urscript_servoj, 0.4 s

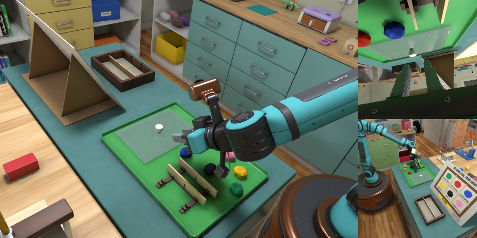R joints -3 3 114 -63 52 99, 742 -118 96, 41 -68 -61, 85 52 0, 24. Base. Camera 910 406 600, -22 -74 -63, -98 18 12
servoj([-0.0566, 0.0600, 1.9964, -1.0938, 0.9054, 1.7248])
rq_move(198)
set_base([0.000, 0.000, 0.0000])

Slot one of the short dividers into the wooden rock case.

servoj([-0.1473, 0.0685, 2.0491, -1.0853, 0.9424, 1.8189])
